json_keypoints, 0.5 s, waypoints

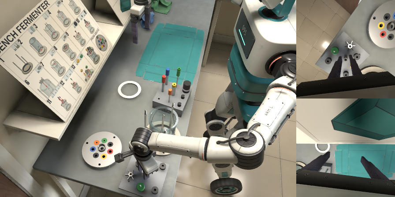R 550 -240 232, 0 0 -100, -39 -92 0, 128. L 522 407 43, 0 0 -100, 53 -85 0, 30. Base. Camera 501 791 973, 1 -63 -77, -100 -2 0
{"right": {"points": [549.9, -240.0, 352.1, 578.9, -171.4, 232.3, 521.2, -307.7, 231.8]}, "left": {"points": [522.1, 408.0, 163.3, 534.8, 386.3, 43.3, 508.7, 428.5, 43.2]}, "base": [0.0, 0.0, 0.000]}

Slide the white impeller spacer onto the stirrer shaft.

{"right": {"points": [549.9, -240.0, 352.0, 578.9, -171.5, 232.3, 521.2, -307.8, 231.8]}, "left": {"points": [521.6, 406.8, 176.8, 526.5, 398.1, 56.8, 515.9, 415.1, 56.8]}}
